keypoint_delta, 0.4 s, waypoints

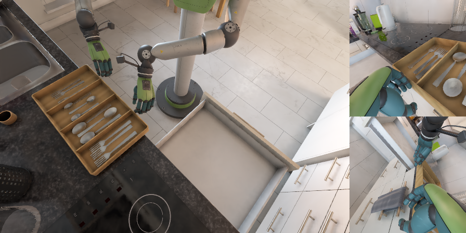R -302 649 561, -15 96 -24, 62 -10 -78, 32, tips 15 24 124, 22 70 126, 4 71 125, -12 71 121, -27 73 109. L -133 643 363, -39 90 -21, -34 7 94, 32, tips 15 -23 124, 21 -70 125, 4 -70 125, -13 -70 122, -28 -73 109. Camera 801, 5 90 44, 100 -6 0

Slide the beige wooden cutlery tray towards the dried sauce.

R472501471495501501501500494t500500500i500500500m500501500r500500500l498501499 L470499471498500501503499493t500500500i501500500m500500500r500500500l500500500
